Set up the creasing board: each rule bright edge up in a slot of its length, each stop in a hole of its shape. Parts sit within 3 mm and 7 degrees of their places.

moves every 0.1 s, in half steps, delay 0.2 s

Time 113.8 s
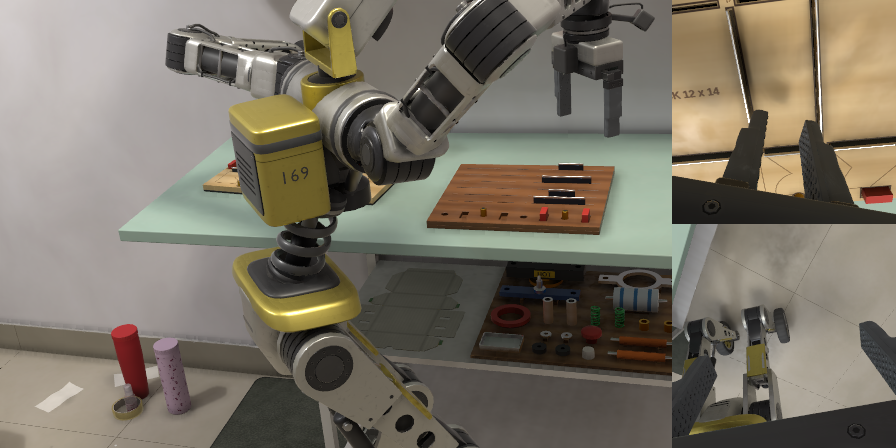C525 R575629590500600500536500407110e534577531 L470692767500600500566500425026e411619734

L615500446498528499500
L615500448498528499500
L615500448500530500500
L615500446501530498500
L615500446501528498500
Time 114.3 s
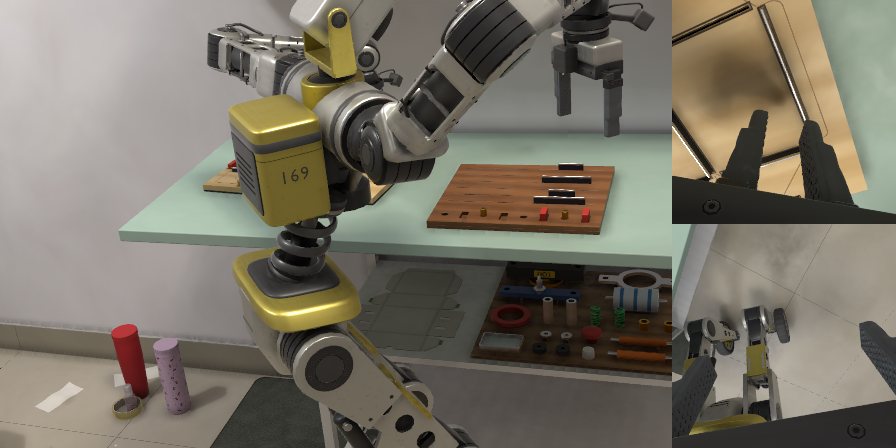C525 R575629590500600500536500407110e534577531 L501692753500600500544500410026e433625750

L615500446500528500500
L615500446500528500500
L615500446498528499500e623518506
L615500446499528497500e627512492
L615500446501530498500
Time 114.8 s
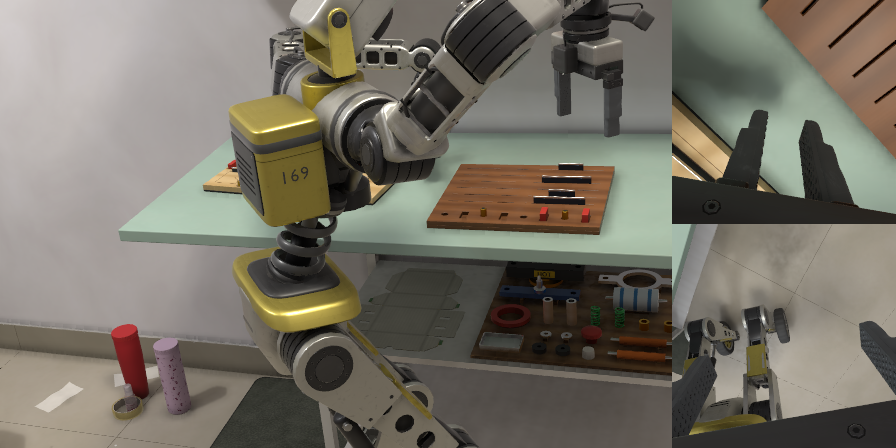C525 R575629590500600500536500407110e534577531 L532692738499600500519500402026e466632756

L615500446500530500500
L615500446500528500500
L615502446501528498500
L615506446501528498500
L607512452501528498500
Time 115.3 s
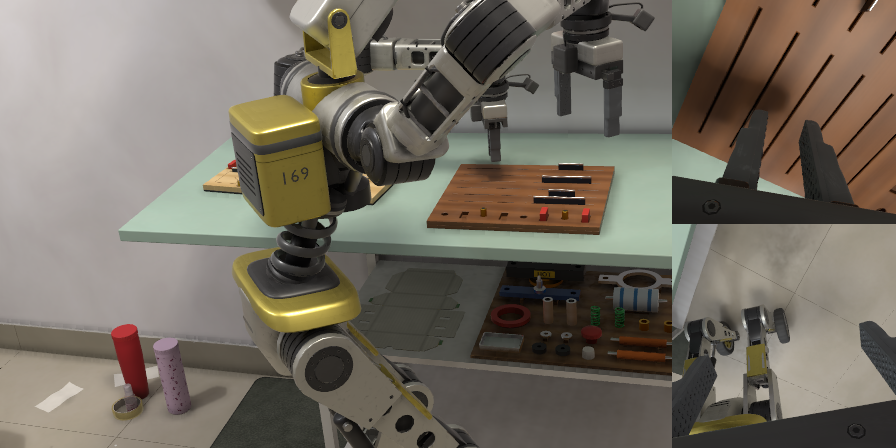C525 R575629590500600500536500407110e533577531 L564692724499600500492500400026e499635747

L591516457501528498500
L567518470501524498500e558502446
L544520481501516498500e534502463
L524514491501508498500e517500480
L508508496
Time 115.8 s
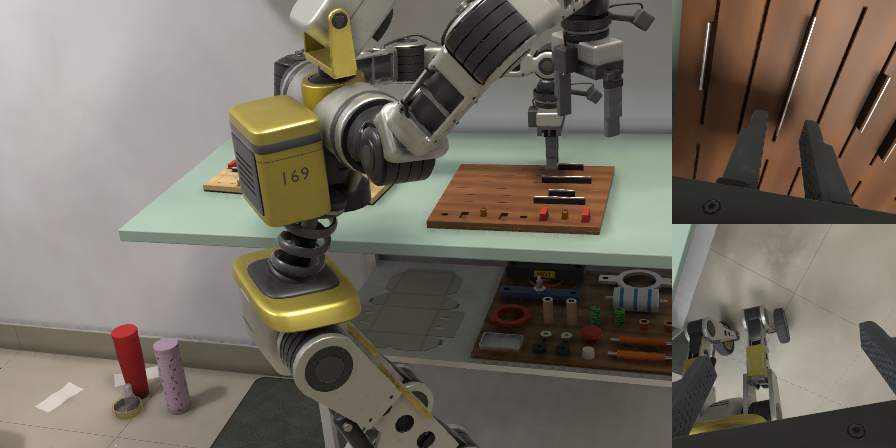C525 R575629590500600500536500407110e534577531 L587696713499600500469500405026e519637732

hold
hold
hold
L500508500
L500516500
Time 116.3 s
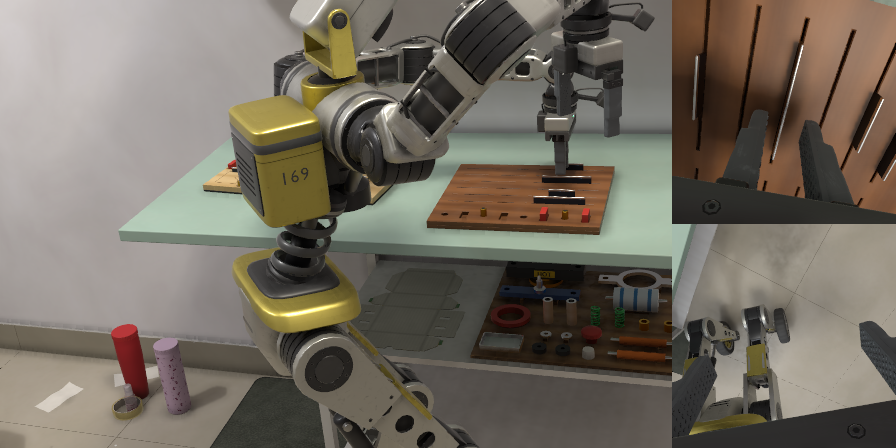C525 R575629590500600500536500407110e533577531 L589697712500600501467501406026e520637731

L500522500
L500522500
L500516500
L500508500500500500474
hold
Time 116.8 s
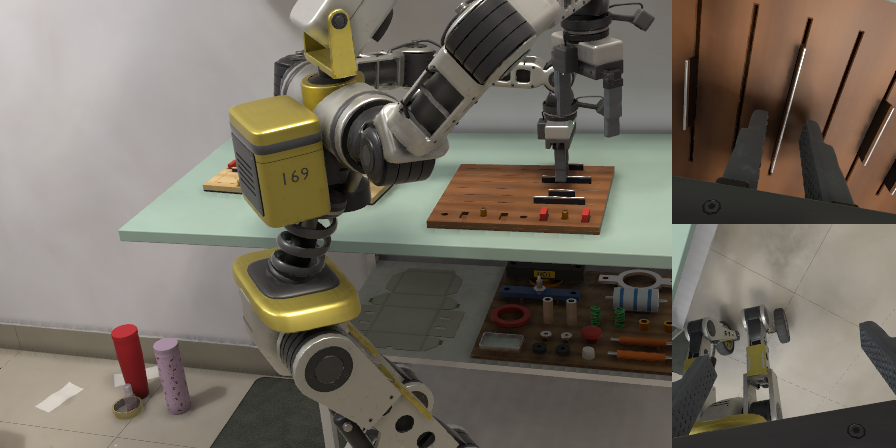C525 R575629590500600500536500407110e533577531 L589702712500600500467500406026e520639730

hold
hold
hold
L500492500
L500482500
L500474500498500499500
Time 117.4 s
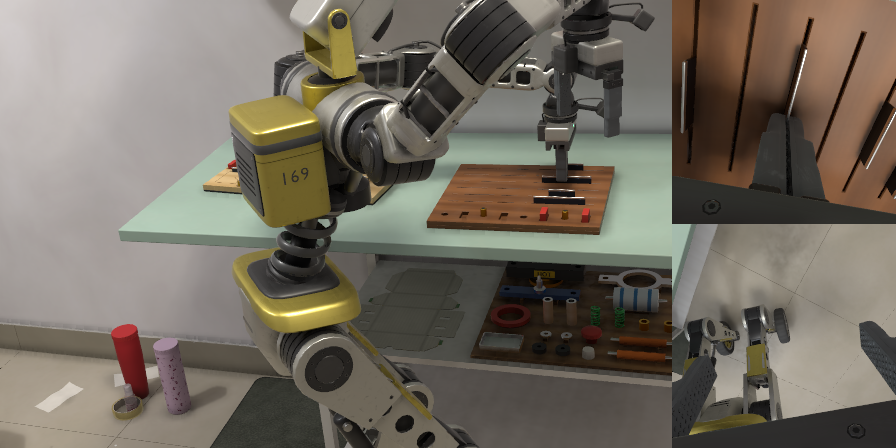C525 R575629590500600500536500407110e533577531 L589702712500600500467500406001e520639730

L499472502
L491472508
L477474518500502500500
L452478535
L431484548500502500500
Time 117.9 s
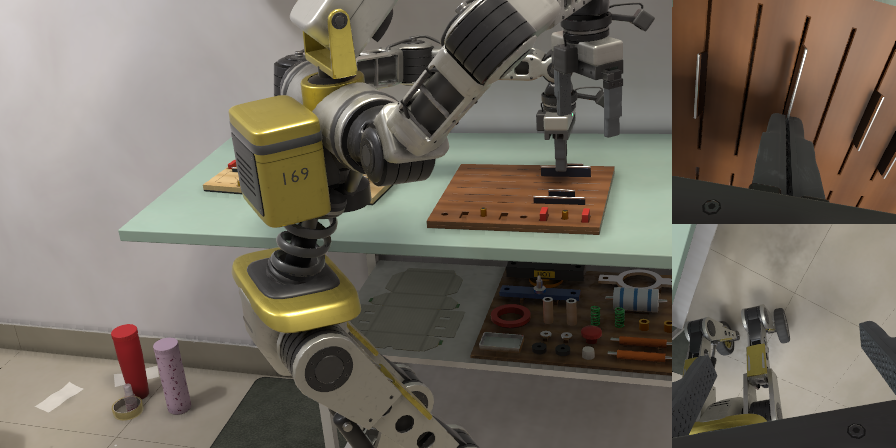C525 R575629590500600500536500407110e533577531 L588695713500600500466500406001e517636733

L414490560500504500500
L405494569e407488563
L400498572499504502500
L400500572
L400500572499502502500
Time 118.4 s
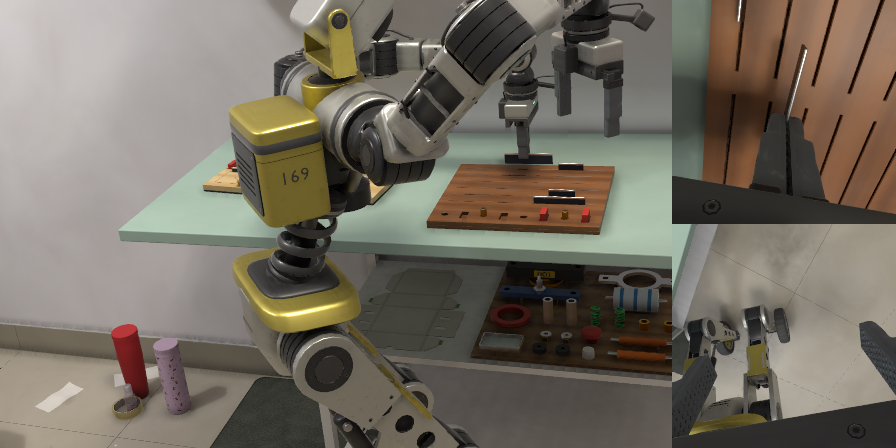C525 R575629590500600500536500407110e534577531 L567692728501600500464500407001e494634750

L399500573500504500500
L397500573
L398500571499502502500
L400500572499504502500
L402500572
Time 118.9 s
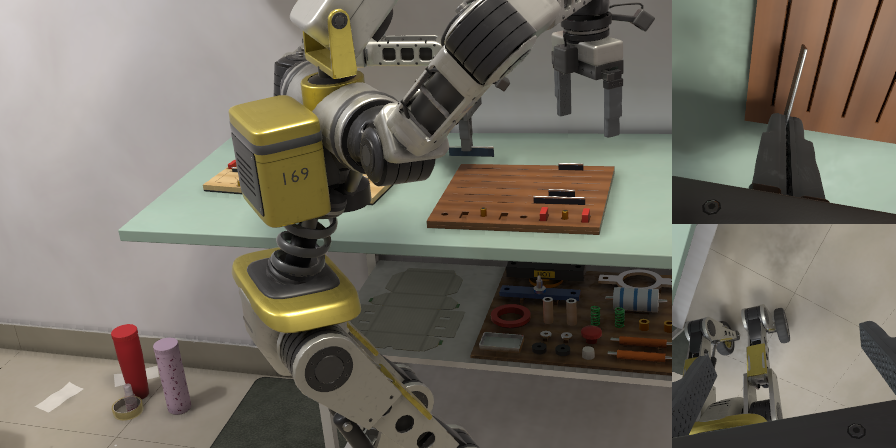C525 R575629590500600500536500407110e533577531 L539692748501600500461500408001e465632756

L400500572
L400500572500502500500
L400502572502504501500
L402504570502504501500
L414508562499504502500
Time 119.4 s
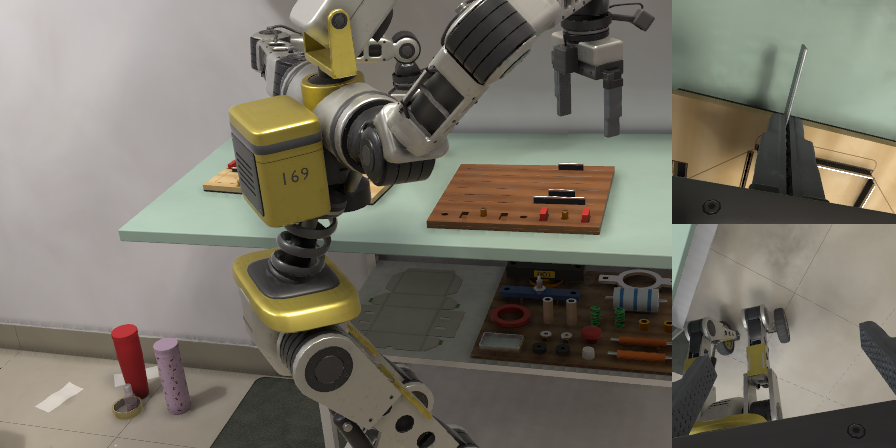C525 R575629590500600500536500407110e533577531 L512692767501600500459500409001e440627752

L430510550
L452510535
L470510521
L486512510
L497514503
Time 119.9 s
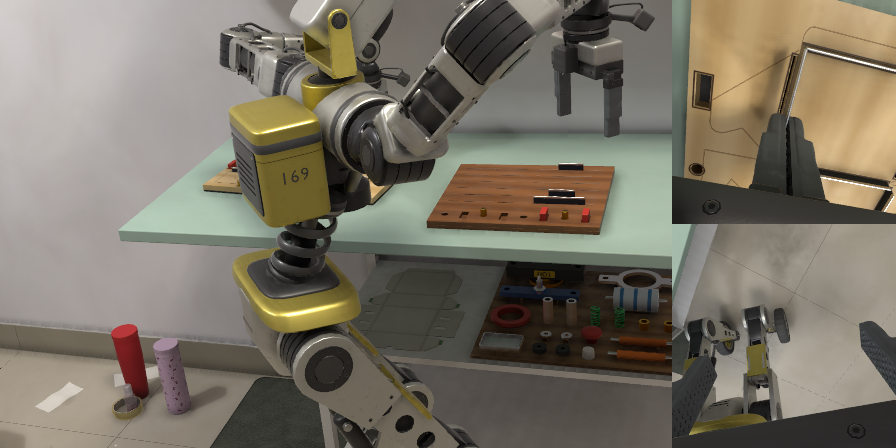C525 R575629590500600500536500407110e533577531 L493694780500600499456500410001e430624748

hold
hold
hold
L500508500
L500514500
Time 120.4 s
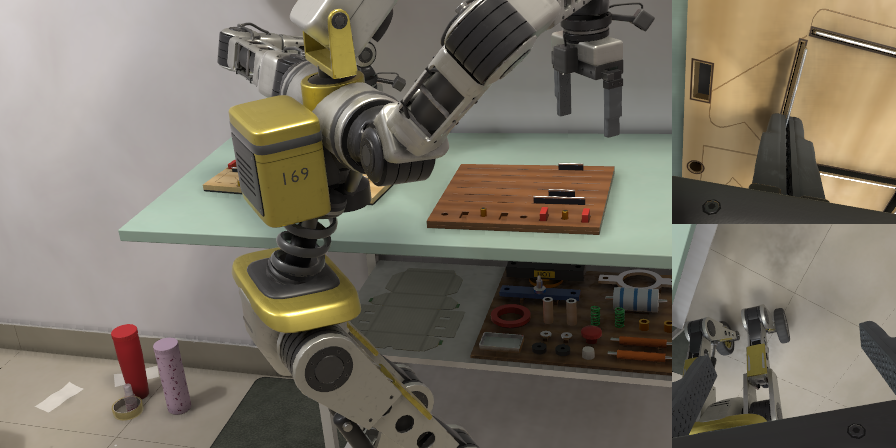C525 R575629590500600500536500407110e533577531 L492696781500600500457500410001e430624748

L500518500
L500520500
L500520500
L500518500
L500516500
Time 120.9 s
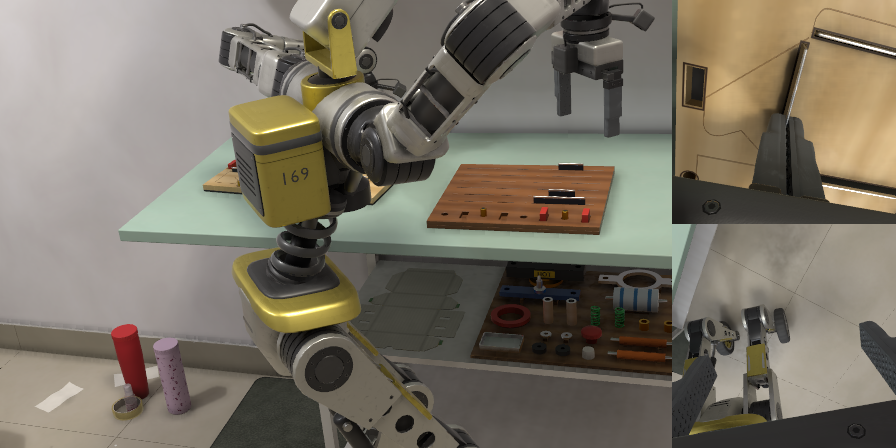C525 R575629590500600500536500407110e533577531 L492701781500600500457500410001e431624749

L500510500
L500506500
L500506500500502500500
hold
hold
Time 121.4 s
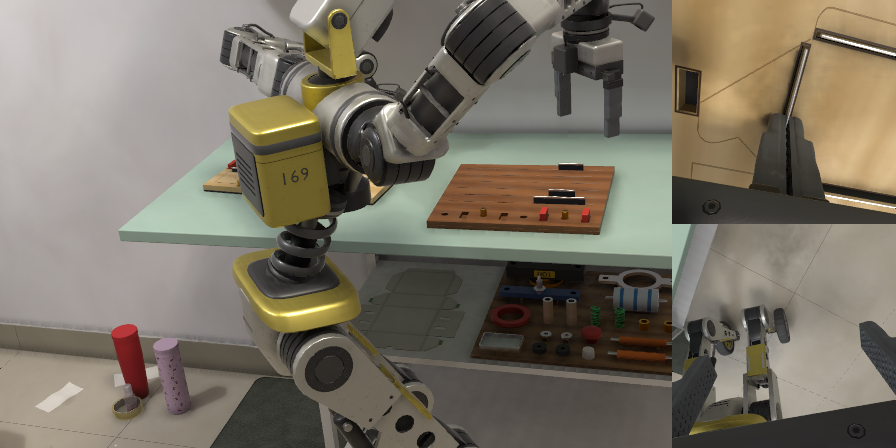C525 R575629590500600500536500407110e533577531 L492703781500600500456500410001e432624749

L500500500500500500500
hold
hold
hold
L500500500500500500525
hold
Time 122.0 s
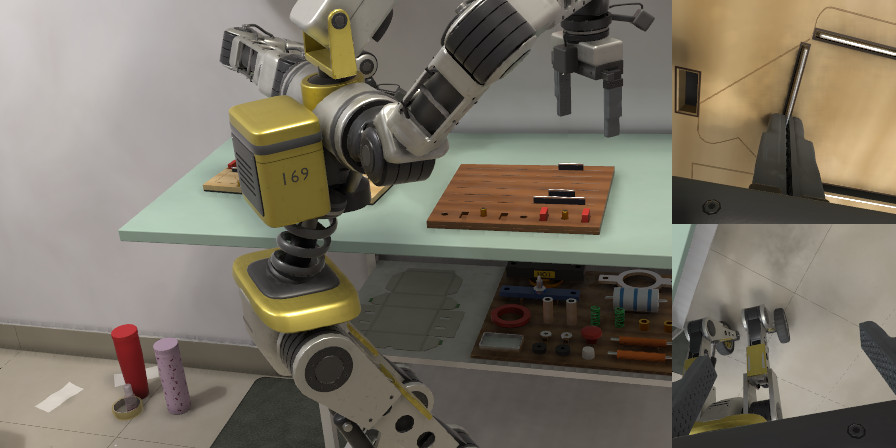C525 R575629590500600500536500407110e533577531 L492703781500600500456500410001e432624749

hold
hold
hold
L500496500
L502488501
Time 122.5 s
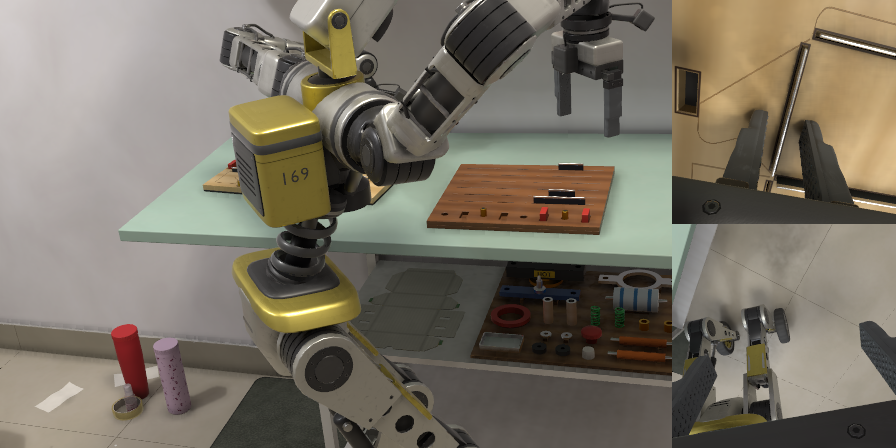C525 R575629590500600500536500407110e533577531 L492703781500600500456500410026e432624749

L509474492
L517464482
L533464465500498500500
L552468446
L569476428500498500500
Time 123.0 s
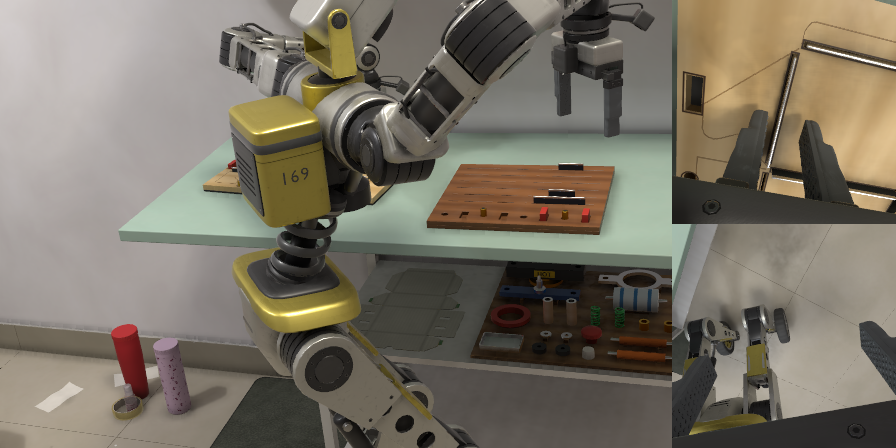C525 R575629590500600500536500407110e533577531 L496696777500600500457500410026e432624749

L577484416500496500500
L581492411
L583496412498498499500
L583498412498498499500
L583500412500496500500
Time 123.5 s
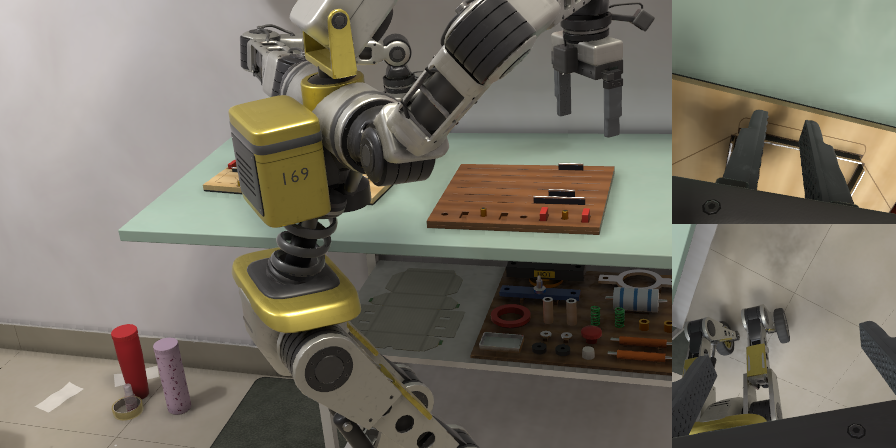C525 R575629590500600500536500407110e533577531 L517692755500600500459500409026e445629754

L583502412e594520511
L582500414498496499500
L582498414
L583500412501498498500
L583500412501498498500
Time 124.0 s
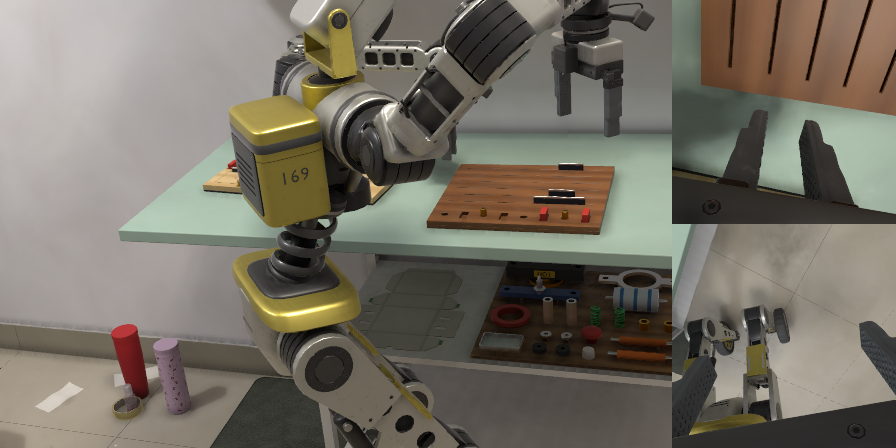C525 R575629590500600500536500407110e533577531 L539692732500600500461500408026e471635756

L583500412500496500500
L582500414e607510458
L583502412498498499500e601502452
L583504412499498497500e598508440
L580508413501498498500e593512432
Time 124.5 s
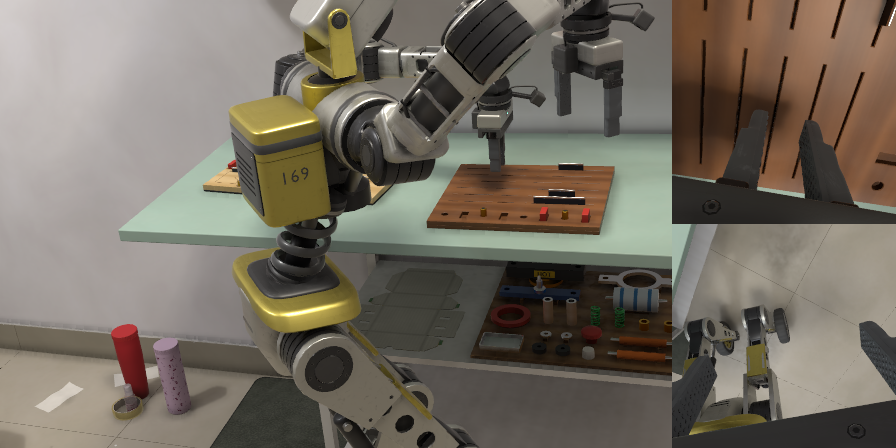C525 R575629590500600500536500407110e533577531 L561692708500600500464500407026e500638746

L571514423500498500500e577506435
L560518436500496500500e560506440
L543518455
L527518471
L513512487
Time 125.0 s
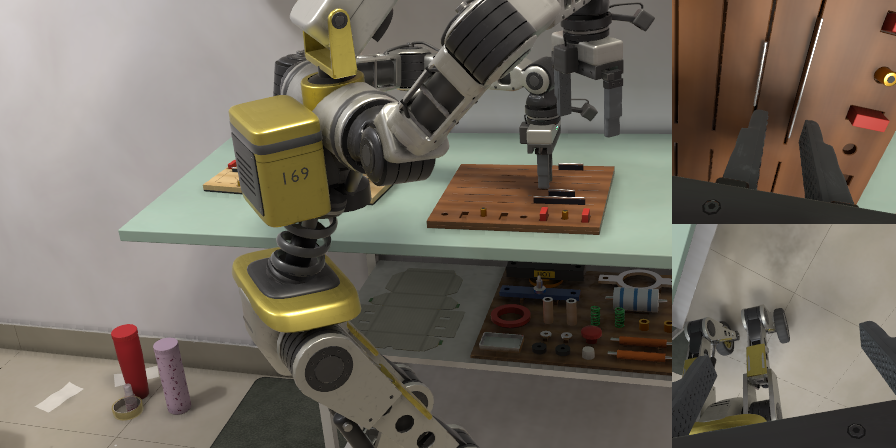C525 R575629590500600500536500407110e533577531 L579695689499600500466500406026e520641730

hold
L500500500
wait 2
L502506501
L502516501
L500522500
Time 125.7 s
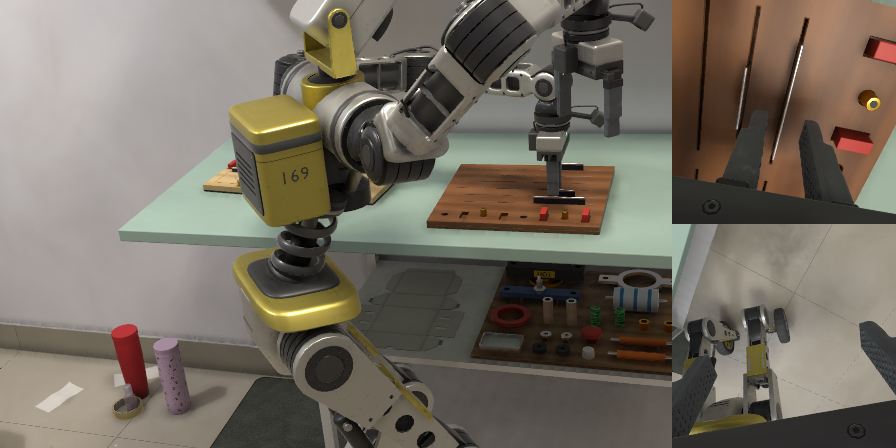C525 R575629590500600500536500407110e534577531 L581697687500600500466500406026e521642728

L500520500
L500516500
L500510500500500500474
L500506500
hold
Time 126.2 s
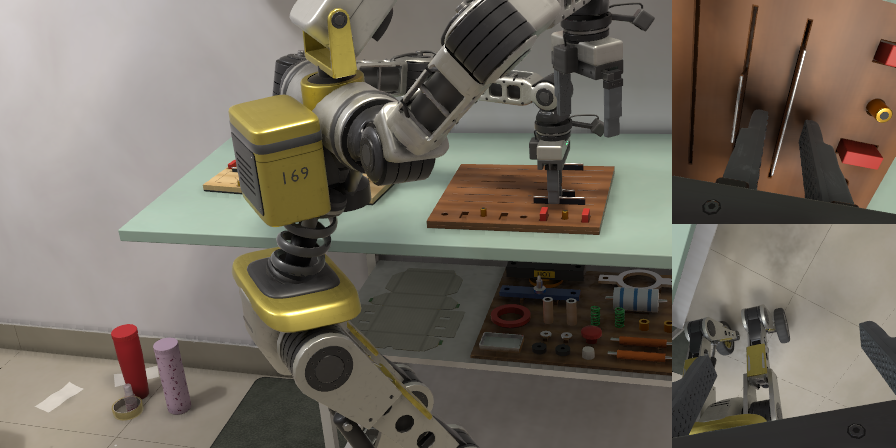C525 R575629590500600500536500407110e534577531 L581702687500600500466500406025e521644727

hold
L499500502
L499494502
L500484500
L502474501
L500472500
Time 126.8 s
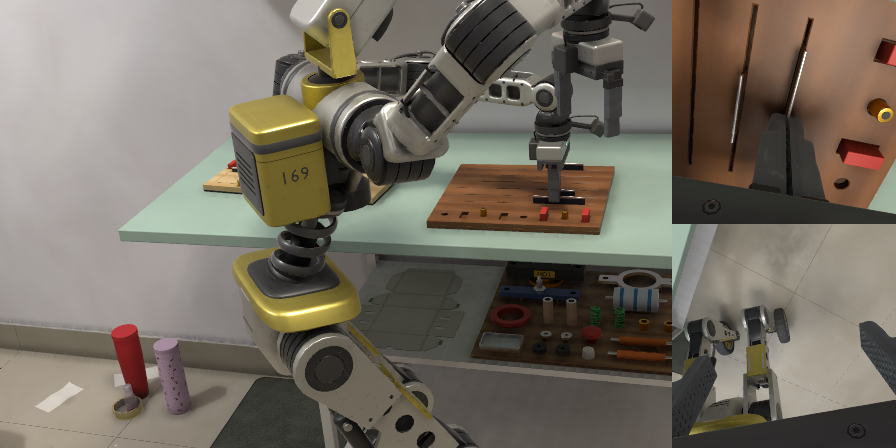C525 R575629590500600500536500407110e534577531 L581701687500600500466500406001e521643728

L491472508
L479474518
L458478536500502500500
L437482555
L418488574500502500500
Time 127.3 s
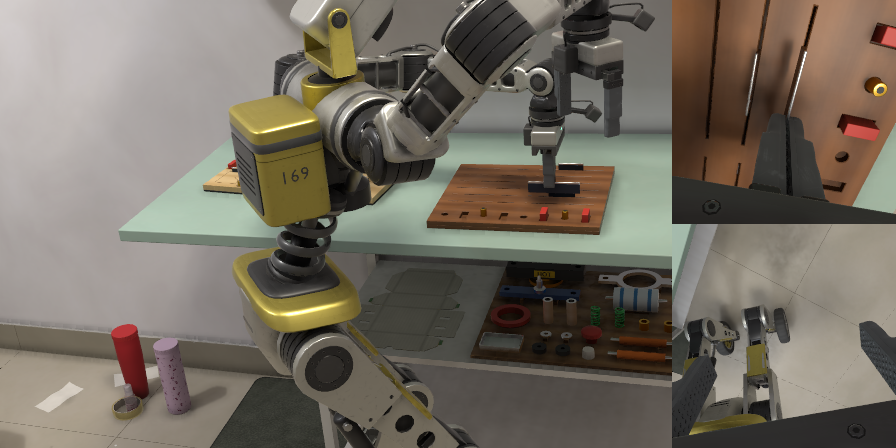C525 R575629590500600500536500407110e534577531 L576694692500600500466500406001e517641733

L406494584e400488576
L400496589500502500500e388486570
L398498588499504502500e378486560
L398500588e376480547
L398502590499502502500
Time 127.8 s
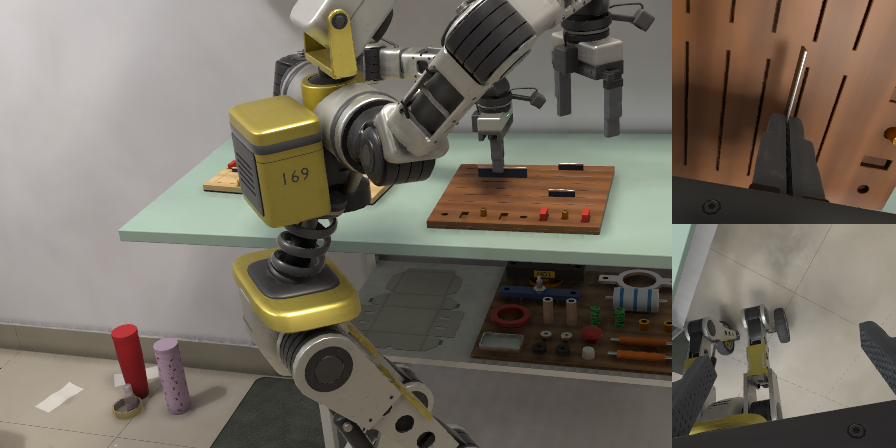C525 R575629590500600500536500407110e534577531 L551692713501600500464500407001e489638751

L400500591500502500500
L400500589
L400500589500502500500
L398500590
L398500590501502503500
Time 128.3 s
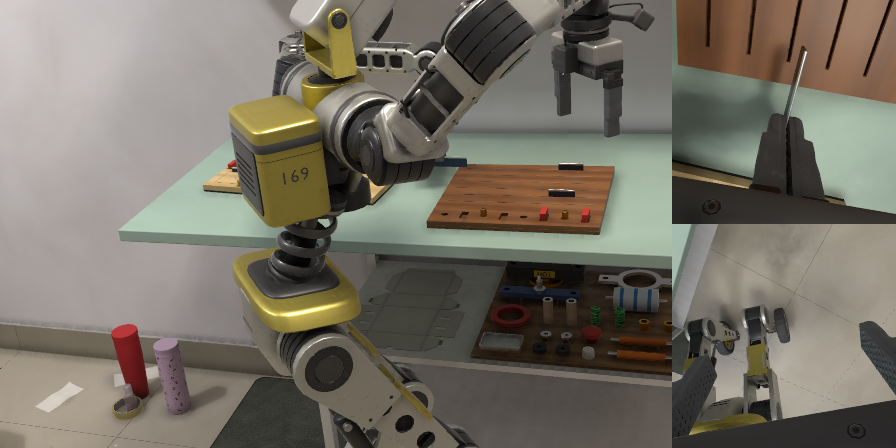C525 R575629590500600500536500407110e533577531 L524692737501600500462500408001e454631756

L398500590501504503500
L400500591
L400500589500502500500e419476460
L400500589500502500500e435480461
L400500589500502500500e445478462
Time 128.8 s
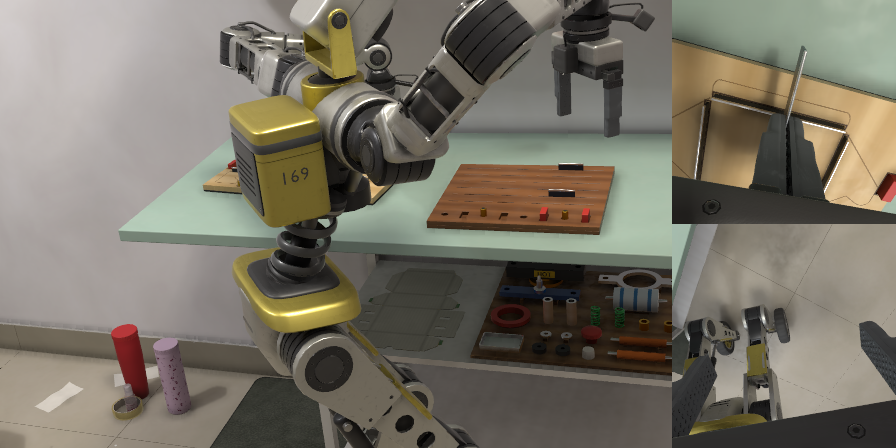C525 R575629590500600500536500407110e533577531 L496692761500600500460500408001e427622747

L398500588e460482469
L400498589502504501500e467490474
L400500591e482494485
L400506589499504502500e492500493
L410508577e498508499
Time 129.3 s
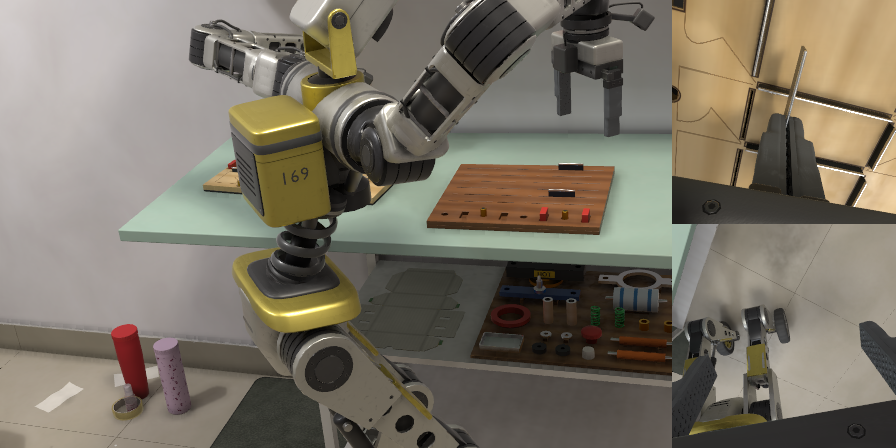C525 R575629590500600500536500407110e533577531 L469692785501600500458500409001e417619739

L428510564e503510503
L449510546502502501500e505504504
L469510530
L485510514
L496514505
